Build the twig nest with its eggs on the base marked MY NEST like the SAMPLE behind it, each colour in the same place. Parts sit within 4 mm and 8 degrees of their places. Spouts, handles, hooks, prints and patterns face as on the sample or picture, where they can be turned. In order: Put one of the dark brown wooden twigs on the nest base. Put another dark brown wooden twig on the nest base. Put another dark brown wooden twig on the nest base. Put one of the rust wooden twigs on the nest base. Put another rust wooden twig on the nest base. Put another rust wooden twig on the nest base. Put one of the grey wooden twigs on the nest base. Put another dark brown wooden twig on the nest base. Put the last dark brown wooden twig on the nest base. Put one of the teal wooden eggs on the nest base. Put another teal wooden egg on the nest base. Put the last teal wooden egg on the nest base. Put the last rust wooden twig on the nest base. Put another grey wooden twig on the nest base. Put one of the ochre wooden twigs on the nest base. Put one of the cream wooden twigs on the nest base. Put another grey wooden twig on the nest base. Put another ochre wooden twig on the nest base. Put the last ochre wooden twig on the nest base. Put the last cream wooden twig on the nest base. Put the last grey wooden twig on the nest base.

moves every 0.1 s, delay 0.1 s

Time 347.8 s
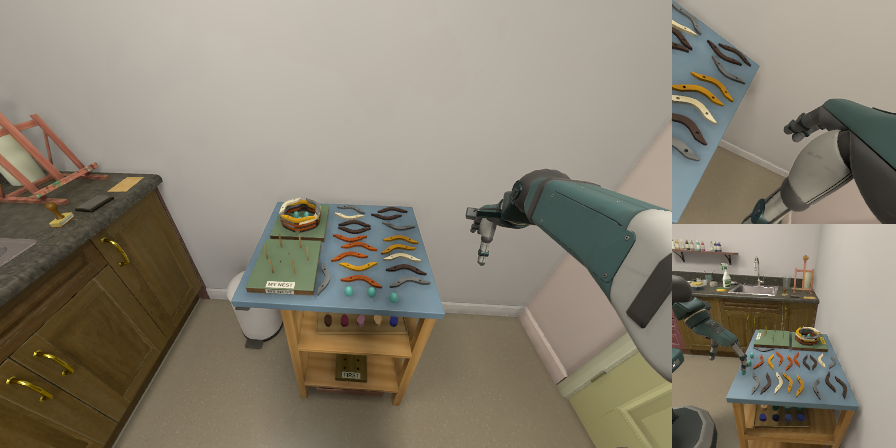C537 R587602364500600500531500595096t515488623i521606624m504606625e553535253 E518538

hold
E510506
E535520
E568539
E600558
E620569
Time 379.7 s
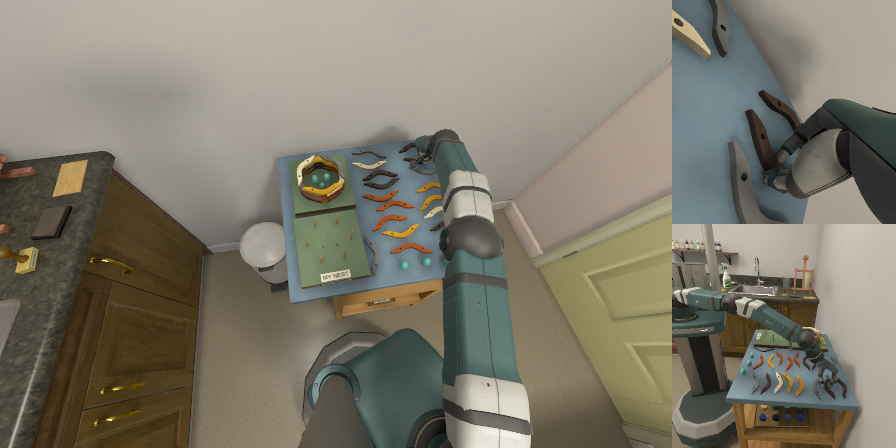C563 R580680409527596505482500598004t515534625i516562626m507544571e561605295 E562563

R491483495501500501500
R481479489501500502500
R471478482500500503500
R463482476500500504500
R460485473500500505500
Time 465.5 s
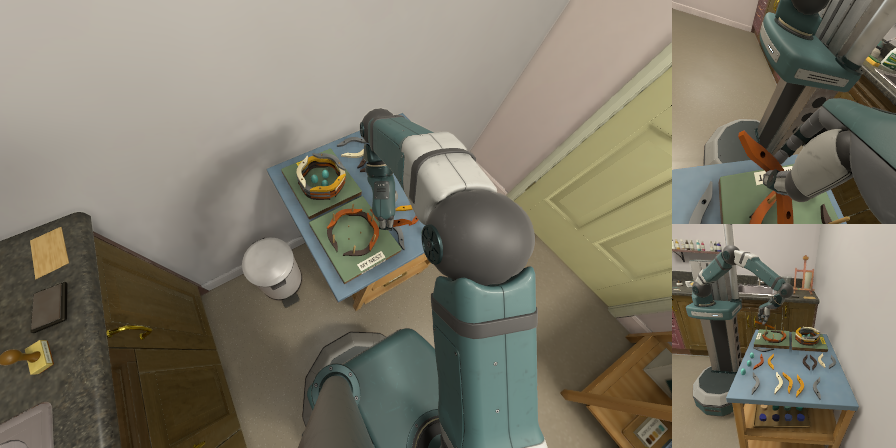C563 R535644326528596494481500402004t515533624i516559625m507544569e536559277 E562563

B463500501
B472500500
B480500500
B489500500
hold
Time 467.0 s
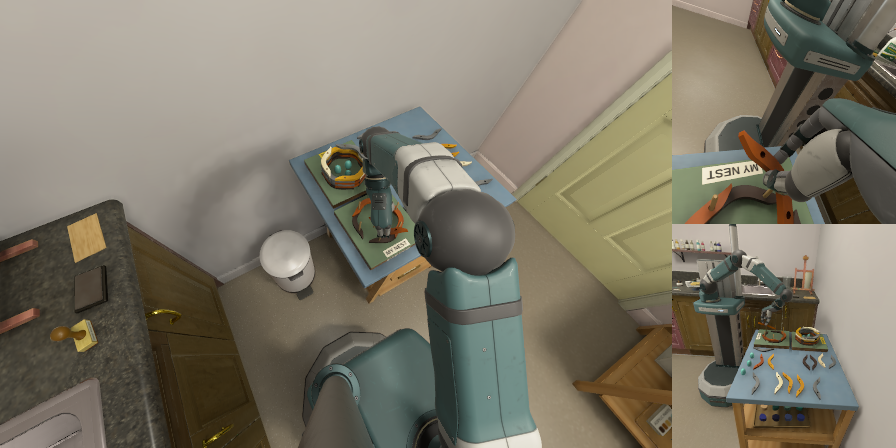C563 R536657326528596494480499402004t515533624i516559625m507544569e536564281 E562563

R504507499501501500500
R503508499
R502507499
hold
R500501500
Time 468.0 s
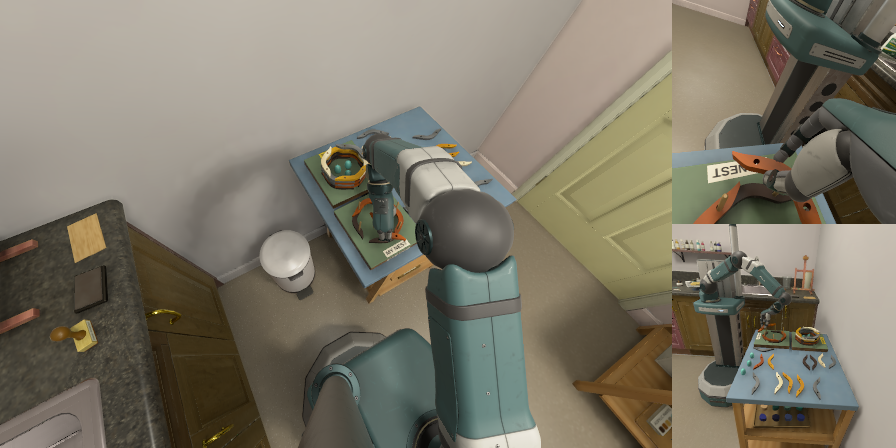C563 R537660325527596494479500402004t516533624i516559625m507544569e536565282 E562563

R489484502500498499500
R482489503499497499500
R478497504499496499500
R482502504500497499500
R488502503500498500500
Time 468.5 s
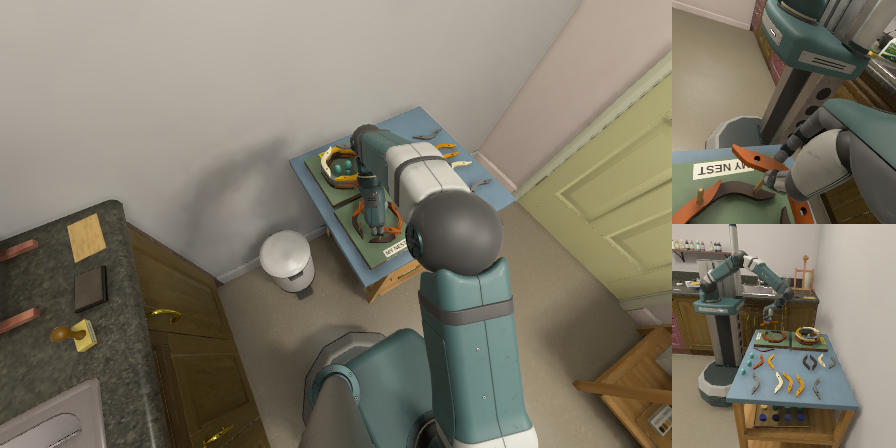C563 R530655327529596495483500401004t516533624i516559625m507544569e532565281 E562563

R495501500500499500500
R499501500
hold
hold
R500502500t499504499
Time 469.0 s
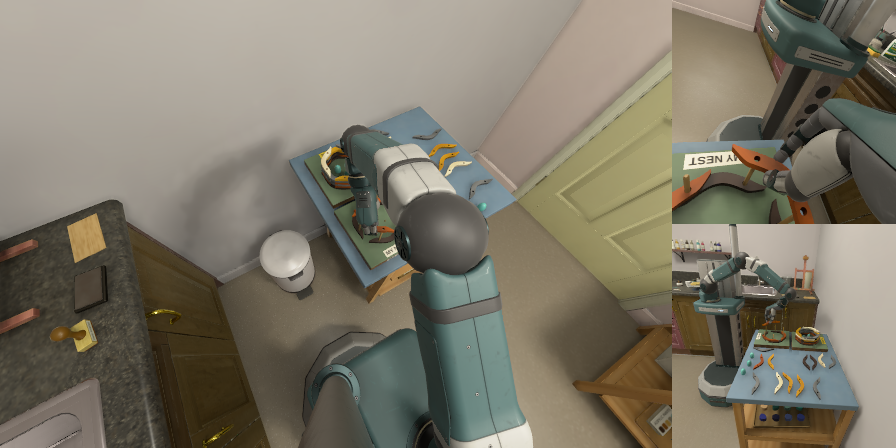C563 R527656328530595495485500401004t516533624i516559625m507544569e530566281 E562563

R500504499
R500505499
R500506500
R500507500
R500507500
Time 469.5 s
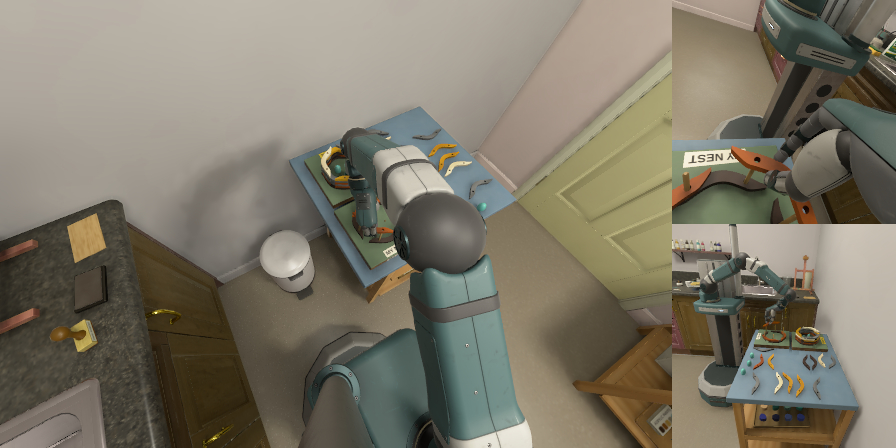C563 R527658328530595495485500401004t514533624i516559625m507544569e530567282 E562563

R500507499
R500506500
R500503500
hold
hold
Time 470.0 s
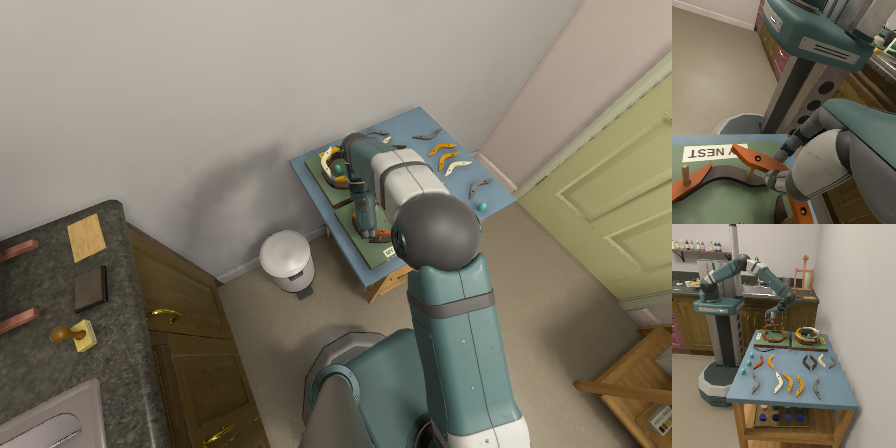C563 R527661328530595495485500401003t515533624i516559625m507544569e530569283 E562563

hold
R500505500
R500512500
R500519500
R500522500
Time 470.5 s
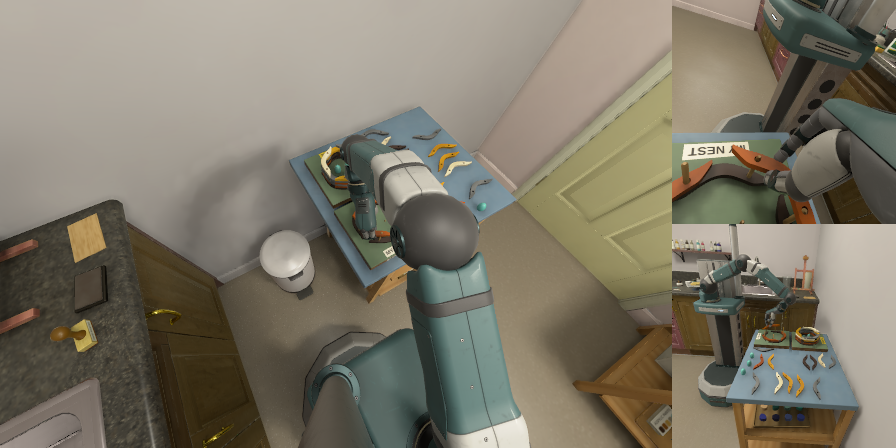C563 R527663328530595495485500401003t515533624i516559625m507544569e530570284 E562563

R500519500
R500513499
R500506499
hold
R500500500
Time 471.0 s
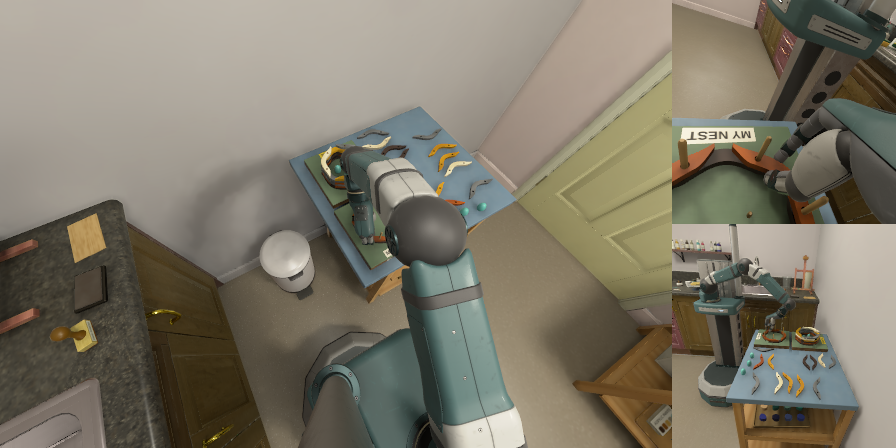C563 R527672327530595495485500401003t515533624i516559625m507544569e529575286 E562563

Rt501503500i500496500
Ri500497500
Rt500501500i500499500
Rt500499499i500501499
Rt500497499i500503499
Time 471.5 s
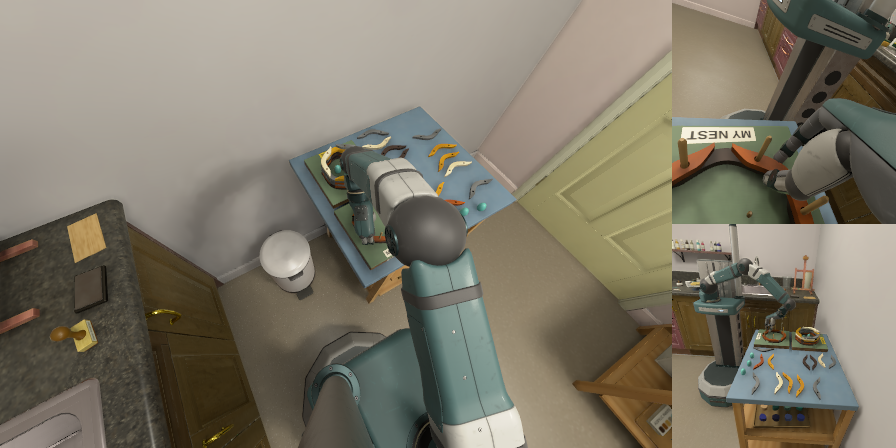C563 R527672328530595496485500401004t515533624i516560626m507544569e529575286 E562563

Rt500495500i500505500
Rt500494500i500507500m500500502
Rt500496500
Rt500498500m500500502
R500499500m500500502
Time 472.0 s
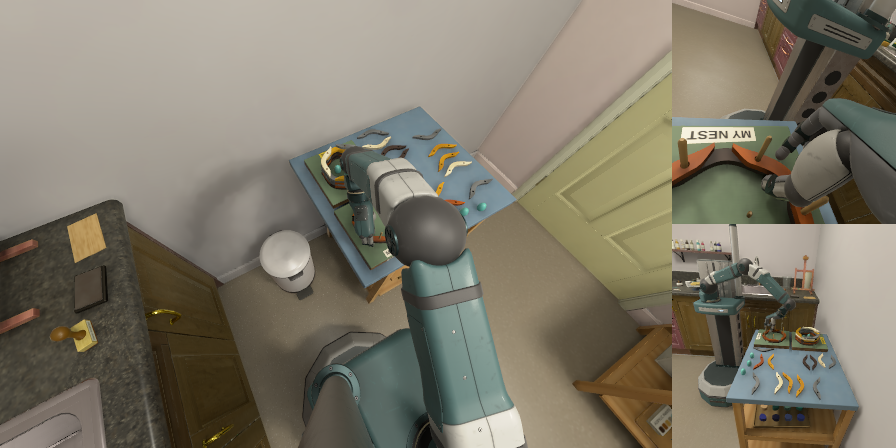C563 R527672327530595495485500401013t515527624i516566625m507544570e529575286 E562563

R500494500m500500502
R500487500m500500502
R501475500501502499500m500500502
R502465501503505497500
R505461504509514492500
